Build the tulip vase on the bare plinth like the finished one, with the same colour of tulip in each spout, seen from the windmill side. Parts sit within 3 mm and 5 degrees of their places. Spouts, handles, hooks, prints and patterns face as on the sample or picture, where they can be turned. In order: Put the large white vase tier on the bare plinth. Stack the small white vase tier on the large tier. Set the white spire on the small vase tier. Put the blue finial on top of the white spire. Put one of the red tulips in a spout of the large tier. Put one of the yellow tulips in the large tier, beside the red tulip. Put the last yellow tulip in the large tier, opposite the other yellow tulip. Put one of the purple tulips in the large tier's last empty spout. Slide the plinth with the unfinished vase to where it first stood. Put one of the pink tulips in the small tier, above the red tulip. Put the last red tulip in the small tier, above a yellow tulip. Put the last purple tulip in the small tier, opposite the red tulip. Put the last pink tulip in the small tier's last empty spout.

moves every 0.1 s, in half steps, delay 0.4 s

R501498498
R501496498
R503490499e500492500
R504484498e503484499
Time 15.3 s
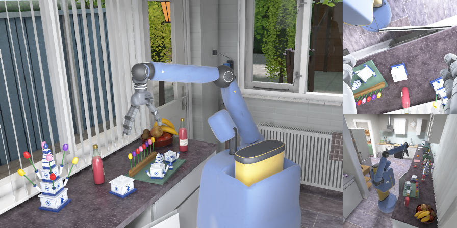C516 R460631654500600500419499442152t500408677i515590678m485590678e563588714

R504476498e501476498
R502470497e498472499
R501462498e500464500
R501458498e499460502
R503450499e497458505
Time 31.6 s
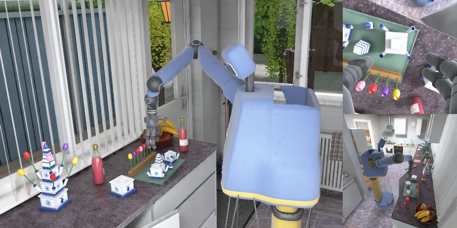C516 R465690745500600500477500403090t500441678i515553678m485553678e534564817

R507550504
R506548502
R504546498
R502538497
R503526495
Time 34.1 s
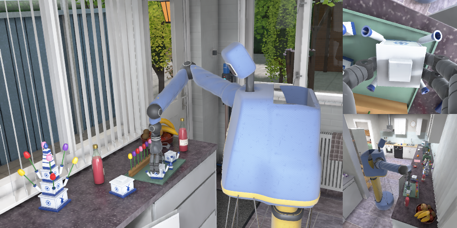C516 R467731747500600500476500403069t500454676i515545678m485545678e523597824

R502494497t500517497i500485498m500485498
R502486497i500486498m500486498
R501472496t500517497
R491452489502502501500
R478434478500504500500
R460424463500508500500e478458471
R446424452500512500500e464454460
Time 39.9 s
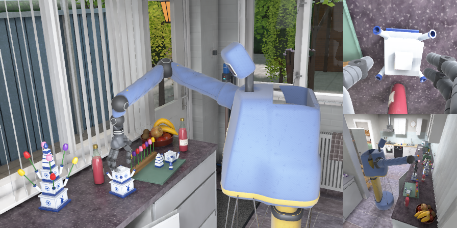C516 R420704710499600500441499420095t500440676i515557678m485557678e489584787

R564480581t500505500i500495500m500495500e577478558
R564484581502498497500t500505500i500496500m500496500e579468550
R565486582t500502500e581478552
R565492582t500506500i500495500m500495500e583502560
R566498585t500500501i500499500m500499500e586512562
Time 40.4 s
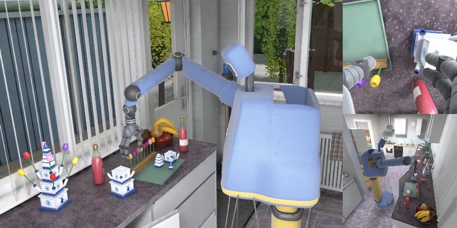C516 R435696731498600499441498419086t500445676i515554678m485554678e508578806

R564504584t500499500e584520558
R564508581e583524555
R565514579i500501500m500501500e584532554
R562516580e587534550
R565522579e587538546
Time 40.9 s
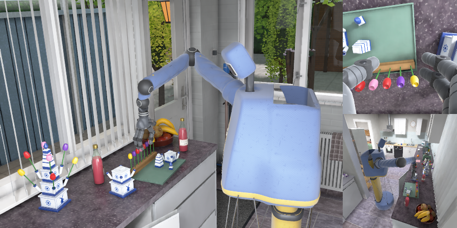C516 R453694754499600500442499419074t500451677i515548678m485548678e531575821

R563528578501498498500e585540542
R562534577e583544538
R560540576e582548535
R556548571e576564534
R546554557e559564527
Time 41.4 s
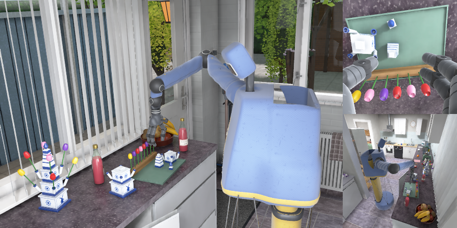C516 R468698775499600499442499419078t500449677i515549678m485549678e555582835

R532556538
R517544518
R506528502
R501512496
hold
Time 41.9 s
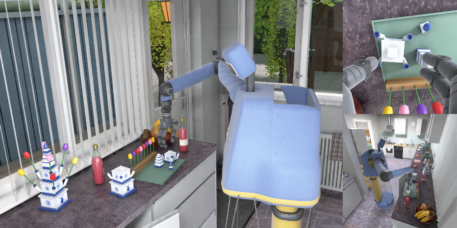C516 R484711797500600499442499418078t500449677i515549678m485549678e576596844

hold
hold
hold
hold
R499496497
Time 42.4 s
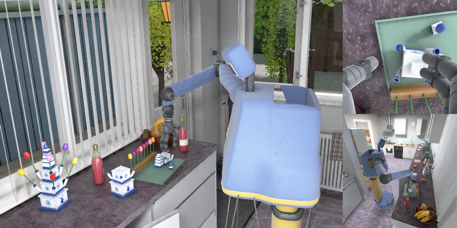C516 R486719799500600500442500418078t500449677i515549678m485549678e577601846

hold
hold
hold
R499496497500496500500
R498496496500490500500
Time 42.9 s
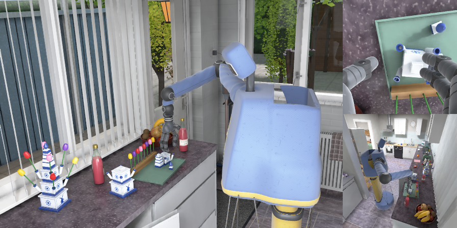C516 R486719799500600500442500418078t500449677i515549678m485549678e577601846

R496496495500482500500
R497494493500474500500
R496494492500468500500e494494498
R494494494500464500500e492492497
R493494493500462500500
R493494493500462500500
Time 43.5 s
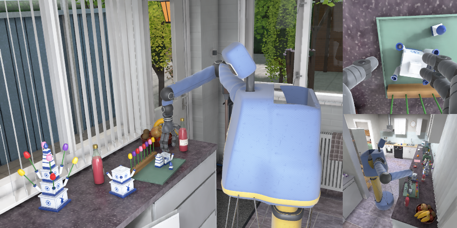C516 R485718799500600500450500413078t500449677i515549678m485549678e576600845

R493494493500462500500
R494492494500462500500
R494492491500462500500e494494498
R493494493500464500500e492492497
R493494493502464501500e492494497
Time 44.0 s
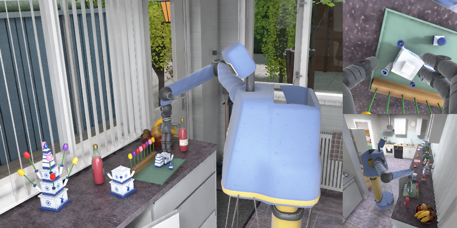C516 R483718798500600500483500402078t500449677i515549678m485549678e574598845

R494494494500462500500e494498498
R494494494500462500500e494498498
R494494494500462500500e494498498
R493494493500462500500e494496498
R493494493500464500500e494496498
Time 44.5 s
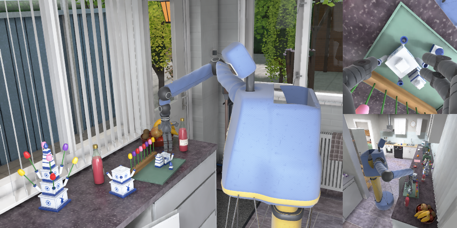C516 R481717797500600500518500402078t500449677i515549678m485549678e571596844

R493494493500464500500e494498498
R493494493500462500500e494498498
R493494493500462500500e494498498
R494496491500464500500e496496499
R496500492500468500500
